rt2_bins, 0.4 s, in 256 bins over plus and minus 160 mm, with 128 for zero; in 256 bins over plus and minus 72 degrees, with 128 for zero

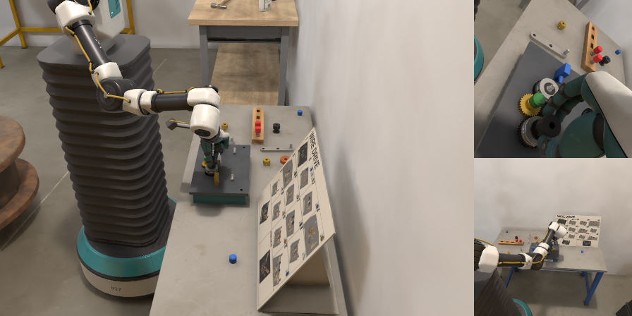R 479 -348 910, 2 -1 -100, -1 100 -1, 22, tips 15 29 124, 24 66 125, 6 65 124, -10 40 64, -21 39 58. Base. Camera 761 -1449 1696, -15 81 -57, 98 18 0

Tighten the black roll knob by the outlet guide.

0 127 128 128 128 128 50 240 129 132 126 128 124 127 128 125 127 128 128 126 128 128 127 128 128 128
